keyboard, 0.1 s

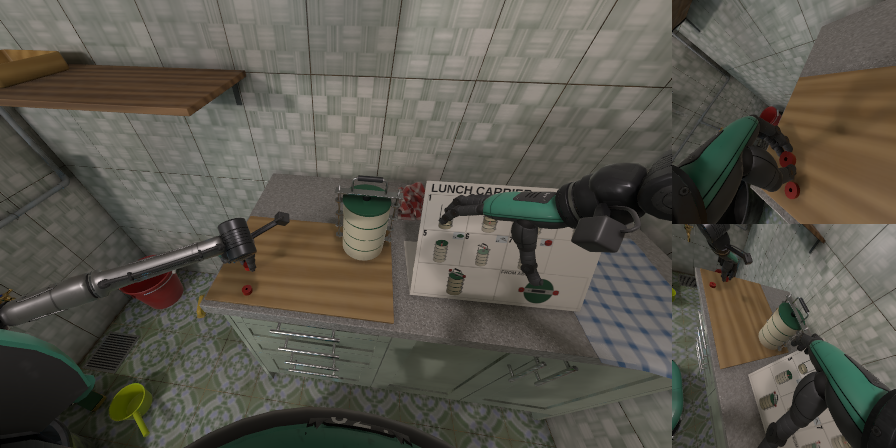R 249 325 262, 0 100 0, -57 0 82, 96, tips 15 -33 109, 21 126 110, 3 127 111, -13 127 108, -30 122 87. L -230 526 381, 2 100 1, 65 -1 -76, 18, tips 15 -29 124, 23 -61 125, 6 -63 126, -10 -43 56, -22 -42 51. Base. Head 8 45. Camera 1507, 0 71 71, 100 0 0

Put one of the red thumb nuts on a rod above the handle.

L> d6 r17 w2 q1 x15
